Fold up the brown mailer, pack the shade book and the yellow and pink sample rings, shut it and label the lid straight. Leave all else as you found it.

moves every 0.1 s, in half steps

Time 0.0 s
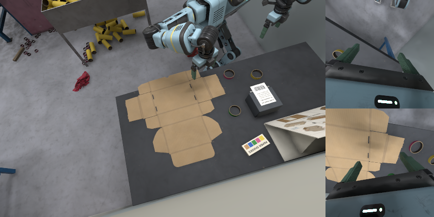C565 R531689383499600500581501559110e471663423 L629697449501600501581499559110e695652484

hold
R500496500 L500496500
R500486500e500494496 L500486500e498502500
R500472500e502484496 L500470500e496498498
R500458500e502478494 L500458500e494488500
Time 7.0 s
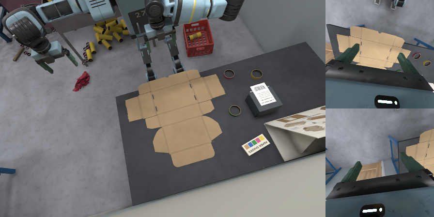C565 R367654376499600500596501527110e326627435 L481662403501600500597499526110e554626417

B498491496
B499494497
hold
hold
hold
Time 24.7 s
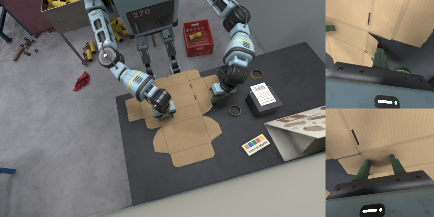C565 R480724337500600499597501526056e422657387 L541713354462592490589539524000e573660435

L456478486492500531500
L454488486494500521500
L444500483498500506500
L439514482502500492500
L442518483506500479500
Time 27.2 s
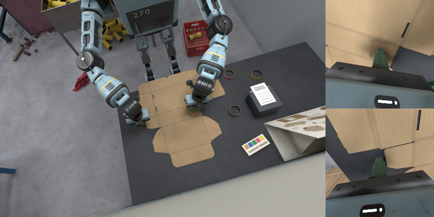C565 R448725329500600500597500526000e396658385 L516722347481598494595520525000e550659422

R511500505
R512500503501500498500
R508492500502500492500
R506484500505500483500
R510474501507500473500
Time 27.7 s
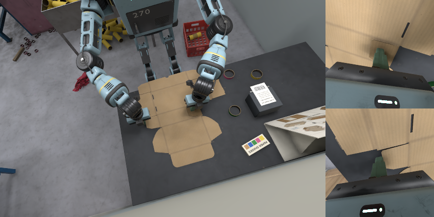C565 R449723330505600501597494525000e394658385 L516722347481598494595520525000e550659422

R514466502509500465500
R522462504510500461500e466498503
R528464505510500461500
R535466507510500461500
R541470509510500461500
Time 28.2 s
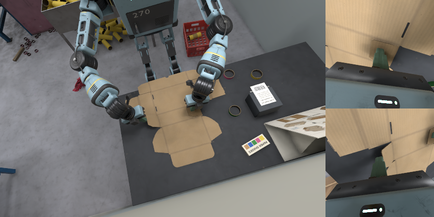C565 R454714331537592510589461523000e386659386 L516722347481598494595520525000e550660422

R545478510508500469500
R549486511506500479500
R557500513502500494500
R562514514498500508500
R559520511494500521500
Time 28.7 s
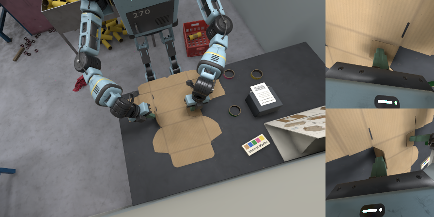C565 R467711334549586513584450522000e391662386 L516722347481598494595520525000e550660422

R551526511492500531500
R546536512491500535500
R541544511491500533500
R531544508494500523500
R520540503496500514500
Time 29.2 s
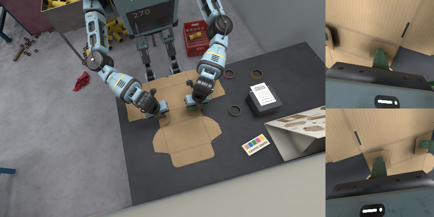C565 R479720338524597506594476525000e408660385 L516722347480598494595520525000e550660422

R510528501498500508500
R504514499
R504512501
hold
hold
L510468503
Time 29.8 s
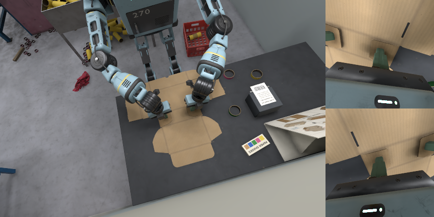C565 R479723338520598505595480525000e412660386 L516722347481598494595520525000e550660422

L523426506502502499500
L537404510502502492500
L533418523504508486500
L500448546502524484500e535472509
R500506500 L463478569502540484500e526488511
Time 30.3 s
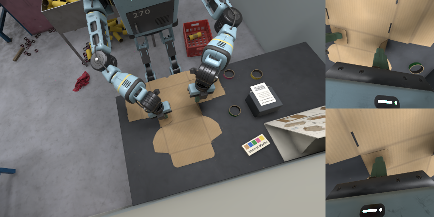C565 R480723338520598505595480525000e412660386 L521703353489599497598511517000e560651423

R488470499 L443494582502550484500e516500508
R476430498499498502500e463466484 L437498583500554485510e507502504
R468408502498496508500e461452482 L430502579499560487500
R474414514496488514522 L426510578498566491515
R495448528495460513500 L422520575499572496500
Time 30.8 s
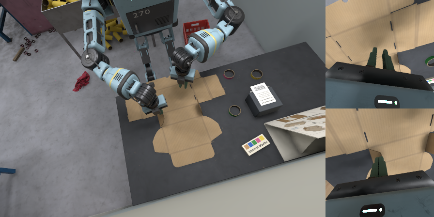C565 R474706339514599504595485529008e405652382 L503703374501600498594498465019e562652424

R518478536491430510535 L423522571499576496511
R528496543491416510500 L422522568497576497500
R528496543491414510527 L420520568497576497511
R530504537491414510500e529488499 L422522568497576497500e460504485
R528516526494416509528e529490501 L427530564497570497500
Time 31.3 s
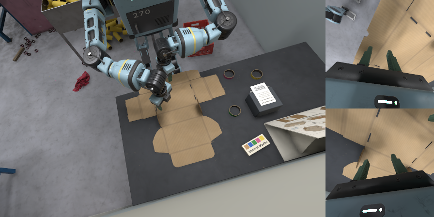C565 R480703349502600501551498586063e410649382 L482709393502600494548494412041e554655421

R527540509497418503500e533506507 L449552544499548498500
R526564495498422499529e536520512 L471572525501526498500
R525576484498424499500e544524514 L489566510
R522578481500430500500 L497548503499502502503
R513564489500456500500 L500524500
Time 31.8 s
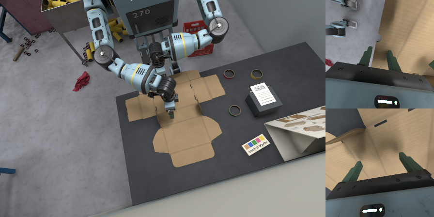C565 R487719347500600500481499598106e421653385 L475724400502600493525493403043e548662422

R505546497498484499500
R500528500
R499518498
hold
hold
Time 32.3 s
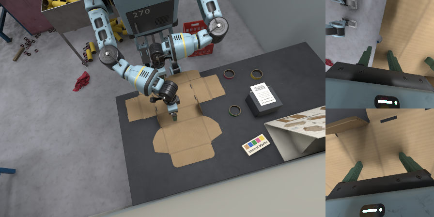C565 R488724347500600500474500597105e424655387 L475725400501600493525493403044e548662422

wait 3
L502502494
hold
L502502494
hold
hold
L501504496
L501508496
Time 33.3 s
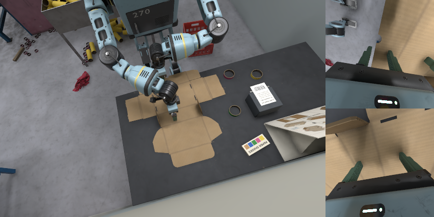C565 R488724347500600499474500597105e424655386 L475725400502600493525493404044e548662422

hold
hold
L504504491496500499500
L506502485492500498500
L507502481
L507498483
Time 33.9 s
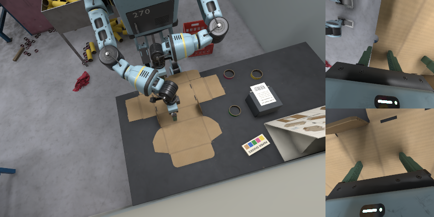C565 R488724347500600499474500597105e424655386 L476725398503599489525489404045e548662422

L504490486
L503482488
R498518501 L503474488494500498500
L504470486486498496500
L504464485475498493500
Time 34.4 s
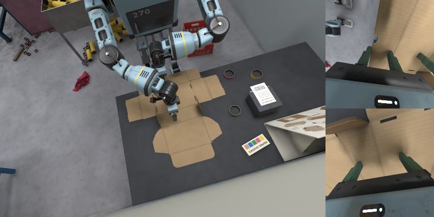C565 R488724347500600499474500597105e424655386 L476720397503599486525486404046e548659421

L505458481467498491500
L507456475463500490500
L508456469461500490500
L510460463461498490500
L512468456463498490479
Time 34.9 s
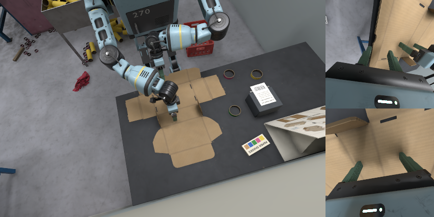C565 R488724347500600499474501597105e424655387 L477709392511589456522455414046e547653419

L515484444471500492500e498478493
L519498435481500495480e503482497
L521514427488498497500e506494500
L520528431e504504501
L518534439
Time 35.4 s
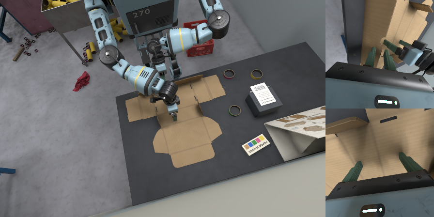C565 R488724347500600499474501597105e424655386 L481709376515581444521442421023e547650418

L515534450
L510524470
hold
hold
L503502495500500500504
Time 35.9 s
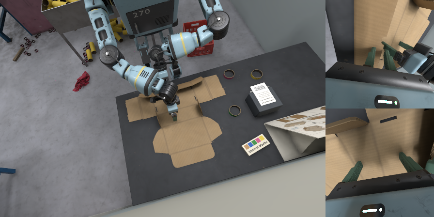C565 R488724347500600499474501597105e424655387 L483713371515581444521442421024e547652418

L495478519508500502500
L489452549519500505511
L493446566527500507500
L504454571533500509504e526476503
L522466574535500509500
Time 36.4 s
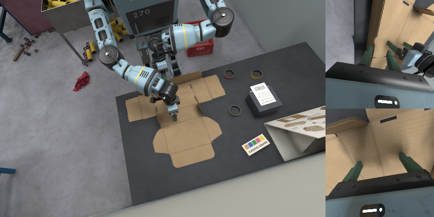C565 R488724347500600499474501597105e424655386 L482703384510591460524459412040e551647418

L540476575535500509506
L558486571531502508500
L573494569526500505507
L582500565522500504500
L585504562519500505508e587494562
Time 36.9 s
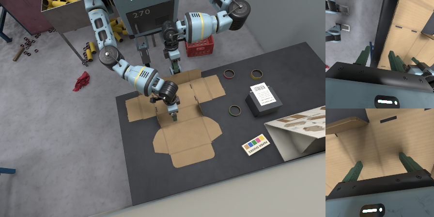C565 R488724347500600499474501597105e424655386 L498699403504599484525483405053e570647428

L588504560517500505500
L588506560517500505505
L578516556517500505500
L567528544514500502500
L539552523508500500500
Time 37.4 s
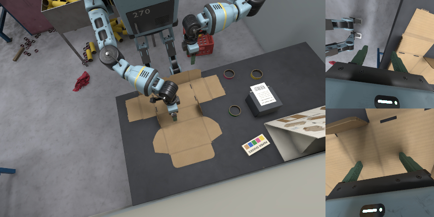C565 R488724347500600499474501597105e424655387 L519703418500600498526498403066e590646447

L513572505
L502558499
L501530496
L501510496500500500500
hold
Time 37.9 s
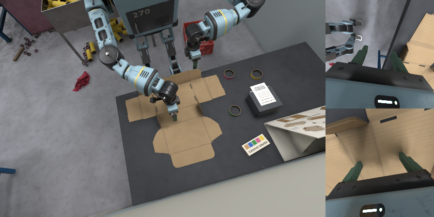C565 R488724347500600499474501597105e424655387 L521714419500600500526500403066e590652450

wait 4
L500500500
hold
hold
hold
L509502465
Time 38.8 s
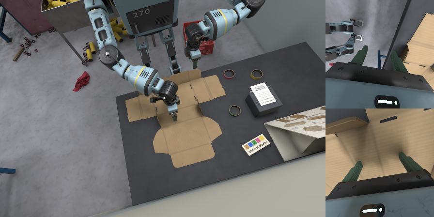C565 R488724347500600499474500597105e424655387 L521714419500600500526500403066e590652450

L514500429500500500507e489488479
L508500415e480488466
L492500419500502500510
L462504432502502501500
L441502443502502501493
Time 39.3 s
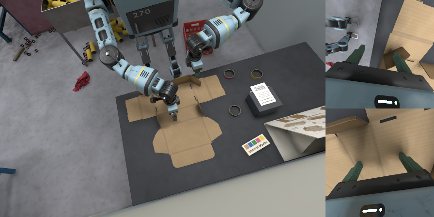C565 R488724347500600499474500597105e424655386 L520714400500600500526500403082e584650441

L429502463
L429504477499502502475
L444502485
L464502488500500500474
L483500487
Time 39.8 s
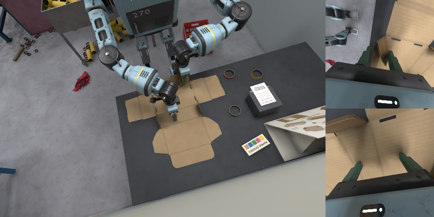C565 R488724347500600499474500597105e424655386 L505714394500600500525500403039e571653431

L494500484500500500476
L499500481
L501502482
L501502488
hold
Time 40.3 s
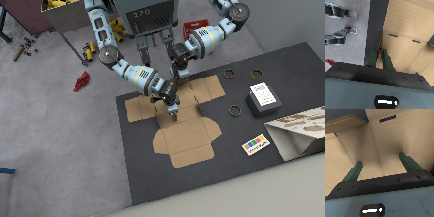C565 R488724347500600499474500597105e424655386 L504714390500600500525500403016e569653429

hold
L501502498500500500494
hold
hold
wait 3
L501502498500500500503
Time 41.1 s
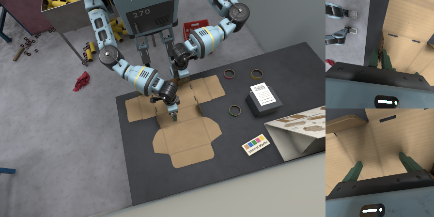C565 R488724347500600499474500597105e424655386 L504714390500600500525500403010e569653429

hold
L501502498500500500513
L500502500
L499500502500500500517
L501500502
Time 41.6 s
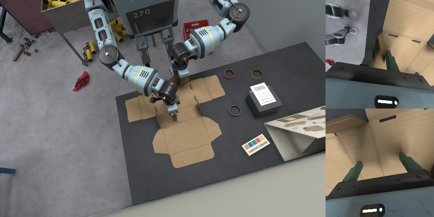C565 R488724347500600499474500597105e424655386 L504714390500600500525500403041e569653429

L501486502500500500509e506486500
L501460504
L501440504502500501506
L501432504
R498496501 L503448482500500500518
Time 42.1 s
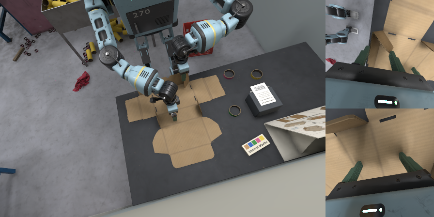C565 R488724347500600499474500597105e424655386 L504703392500600500525500403056e571647429

R498460501 L507476442
R485430510 L507500419502500501520
R457432530e423470478 L506512421
R432448546 L503532441500500500505
R425450550 L500560467
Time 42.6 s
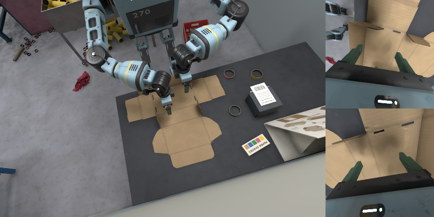C565 R480710352500600499474501597106e409650382 L506702374500600501525501403093e564646424

R426452553 L497586487e484536500
R428452555 L497594495e485540502
R428462562502500501491 L496586499e486540505
R430476570 L498572501e488534505
R436490578502500501481 L500548500498500499503
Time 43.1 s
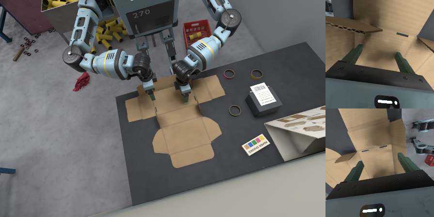C565 R461700368501600499474501597097e384647383 L505724372500600500525500403093e560655424

R439498583 L500522500
R441504584501500502489
R441506584e441500522
R444510580502500501491
R448520571
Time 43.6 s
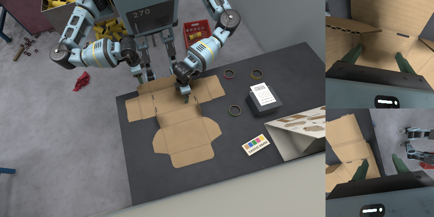C565 R445700391501600499474501597066e368647389 L505724372500600500525500403096e559655424

R462540552
R481564524501502502500
R497568505
R501546498502500501500
R501520496
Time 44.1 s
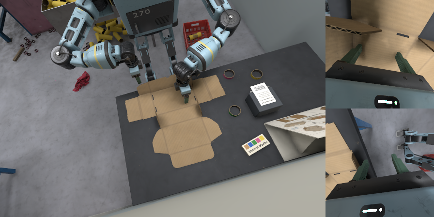C565 R440713398500600500475500597066e363654393 L505724372500600500525500403096e559655424

hold
R501502498
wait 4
R501500496
hold
hold
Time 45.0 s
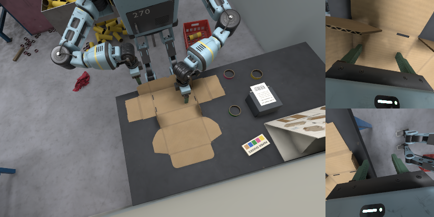C565 R440714397500600500475500597066e363655393 L505724372500600500525500403096e559655424

hold
R509500465
R522500433500500500508
R534500424e537490479
R548502434500500500511
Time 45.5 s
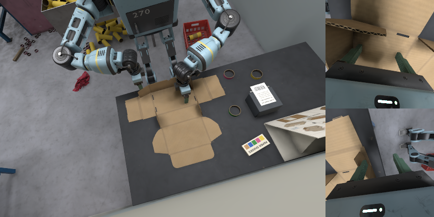C565 R445714385500600500475500597080e367653391 L505724372500600500525500403096e559655424

R566504460
R577502481500500500492
R578502504
R570504516501498498477
R552502514
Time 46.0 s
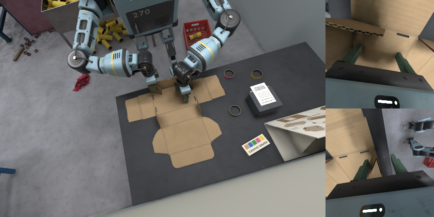C565 R463714383500600500475500597054e385656385 L505724372500600500525500403096e559655424

R536500505500500500474
R522500495
R513502489500500500477
R508502484
R508502484500500500490
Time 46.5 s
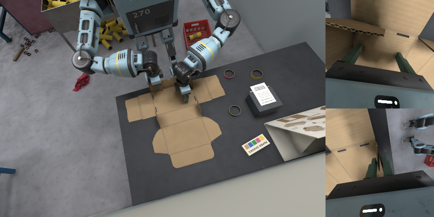C565 R468714381500600500475500597013e391656384 L505724372500600500525500403096e559655424

R505500489
R503500497501500498497
hold
R501500498
hold
R501500498502500501500
